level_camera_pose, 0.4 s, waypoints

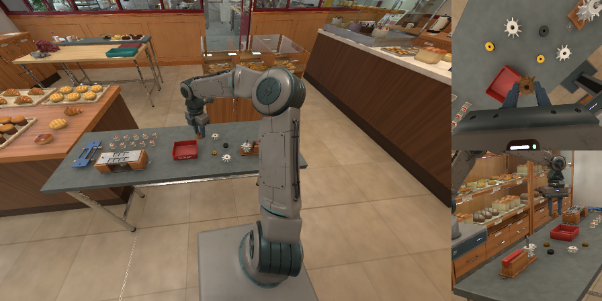R -127 490 557, 1 100 0, 78 -1 -62, 33. Base. Camera 636, 0 74 67, 100 0 0
R468622389501600500578499438033 B500500500

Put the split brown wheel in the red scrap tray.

R449629388500600500578500438000
